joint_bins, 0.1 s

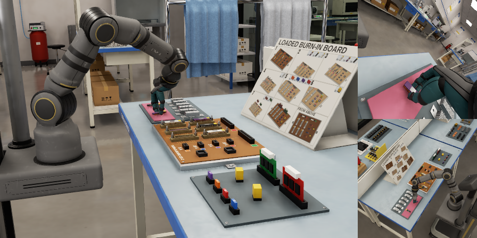R joints 26 29 49 102 18 60 -100, 406 191 823, 0 0 -100, -33 94 0, 11, tips 13 26 105, 18 50 106, 3 51 105. Torso joints 395. Base. Camera 119 -1230 1185, 24 94 -26, 97 -25 -3

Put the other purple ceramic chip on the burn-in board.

128 127 128 128 128 129 128 0 128 129 128 128 127 128 128 127 128 128 128 128 128
